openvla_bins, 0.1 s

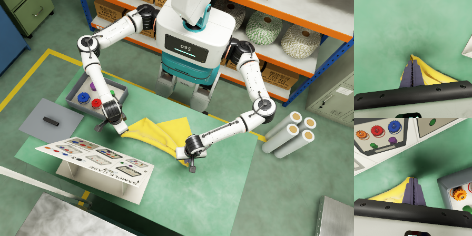R -282 69 1197, -7 40 91, -61 -74 28, 1. L 49 206 1165, -7 40 91, -99 8 -12, 3. Base. Camera 1171, 8 -41 -91

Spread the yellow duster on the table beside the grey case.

125 134 126 128 128 128 1 125 135 127 128 128 128 0 128 128 128
